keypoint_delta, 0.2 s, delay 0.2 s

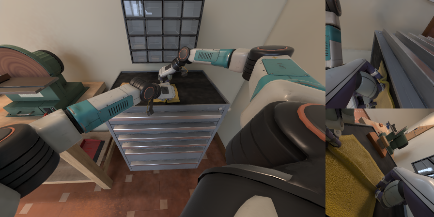R 11 345 643, -4 95 31, -100 -4 2, 0, tips 17 47 118, 23 61 123, 2 51 120, -8 28 64, -17 31 57. L 18 345 481, -7 74 67, -97 11 -22, 0, tips 15 -43 122, 23 -57 122, 6 -45 120, -8 -29 64, -17 -31 56. Camera 362, 0 66 75, 100 0 0

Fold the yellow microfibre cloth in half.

R503442497501500499501500499t502523487i497480493m502490495r500500499l501500501 L505449502495485513495485513t505469481i497517494m499512492r500500499l500500501
